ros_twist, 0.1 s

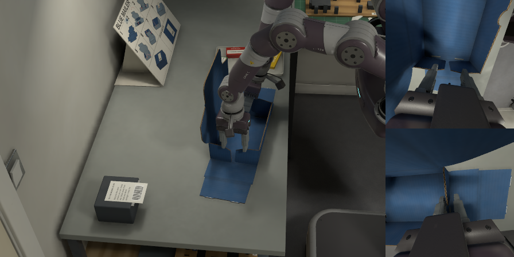R 482 -136 46, 23 3 -97, -2 -100 -4, 22. L 501 98 86, -3 1 -100, -98 19 3, 57. Base. Camera 372 1323 1321, 15 -71 -68, -99 -14 -7

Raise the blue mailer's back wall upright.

right_twist: {linear: {x: 0.004, y: 0.004, z: 0.092}, angular: {x: 0.00, y: 0.00, z: 0.11}}
right_gripper: {position: 0.022}
left_twist: {linear: {x: 0.005, y: 0.000, z: -0.003}, angular: {x: 0.00, y: 0.00, z: 0.00}}
left_gripper: {position: 0.059}
cmd_vel: {linear: {x: 0.000, y: 0.000}, angular: {z: 0.00}}
